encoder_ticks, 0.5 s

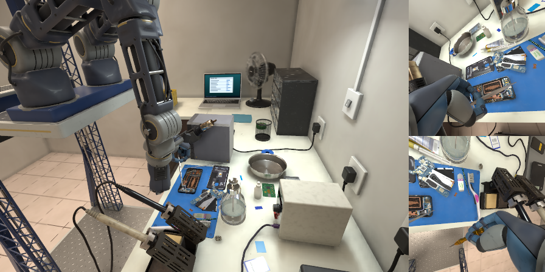R joints 9 63 -7 107 8 24 32, 559 -209 132, -55 48 -68, 32 -63 -71, 0, tips 20 36 102, 20 49 106, 4 40 103, -9 32 50. L joints -27 66 7 115 66 -29 -3, 572 -53 103, -20 -14 -97, -82 -52 24, 0, tips 16 -31 90, 16 -42 92, 6 -38 53, -8 -36 47. Torso joints 724. Camera 813 -630 516, -21 87 -45, 98 20 -6
2149,2765,1974,3267,2139,2325,2412,0,20,36,102,20,49,106,4,40,103,-9,32,50,1736,2793,2122,3361,2797,1721,2010,0,16,-31,90,16,-42,92,6,-38,53,-8,-36,47,724

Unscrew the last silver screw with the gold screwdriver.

2189,2879,1996,3165,2178,2480,2443,0,16,41,100,19,41,103,5,41,103,-9,32,50,1614,2839,2032,3313,2792,1594,1838,0,16,-38,87,17,-36,88,5,-38,53,-8,-36,48,724
